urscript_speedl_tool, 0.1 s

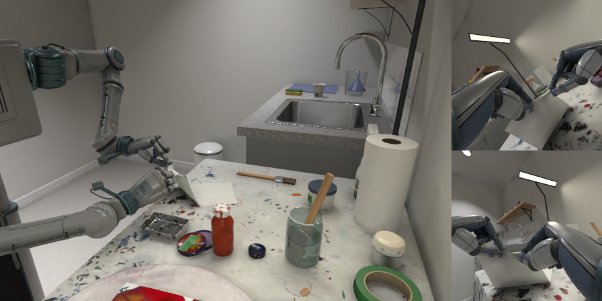R -174 382 775, 34 31 89, 70 -71 -2, 0, tips 16 41 123, 17 54 120, 7 33 71, -8 29 65, -17 31 56. L -184 370 843, 74 65 -16, -64 76 12, 0, tips 14 -41 123, 19 -52 120, 7 -33 71, -8 -29 64, -17 -31 57. Camera 476, -1 37 93, 100 2 0

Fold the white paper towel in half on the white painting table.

speedl(in_tool([0.000, 0.000, 0.000, 0.00, 0.00, 0.00]), a=5) # right
rq_move(254) # right
set_thumb([0.000, 0.000, 0.000]) # right
set_index([0.000, 0.000, 0.000]) # right
set_middle([0.000, 0.000, 0.000]) # right
set_ring([0.000, 0.000, 0.000]) # right
set_little([0.000, 0.000, 0.000]) # right
speedl(in_tool([0.000, 0.000, 0.000, 0.00, 0.00, 0.00]), a=5) # left
rq_move(254) # left
set_thumb([0.000, 0.000, 0.000]) # left
set_index([0.000, 0.000, 0.000]) # left
set_middle([0.000, 0.000, 0.000]) # left
set_ring([0.000, 0.000, 0.000]) # left
set_little([0.000, 0.000, 0.000]) # left
